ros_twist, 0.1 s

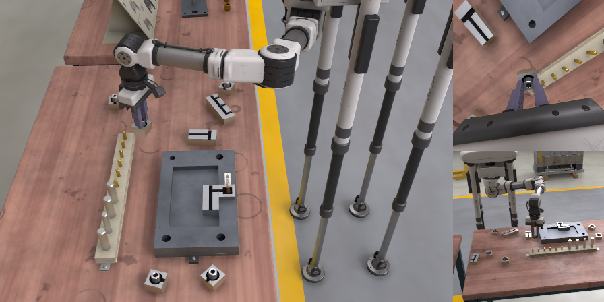R 729 240 968, 0 0 -100, 46 89 0, 19. Base. Camera 562 1334 1895, -4 -71 -70, -100 7 -1

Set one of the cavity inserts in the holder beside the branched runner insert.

twist: {linear: {x: -0.143, y: 0.243, z: 0.019}, angular: {x: -0.01, y: 0.00, z: -0.94}}
gripper: {position: 0.000}
cmd_vel: {linear: {x: 0.000, y: 0.000}, angular: {z: 0.00}}
